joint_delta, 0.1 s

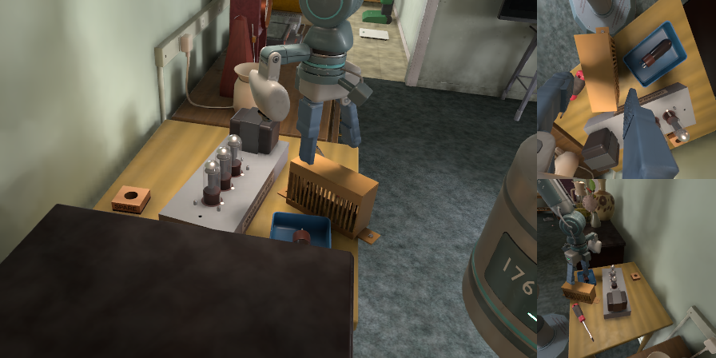R joints 46 32 123 1 25 36, 338 -321 144, 1 0 -100, 99 12 1, 75. Torso joints 265. Base. Camera 672 227 519, -36 -75 -56, -92 39 7

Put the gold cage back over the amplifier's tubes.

R493483577490444392500 B500500500
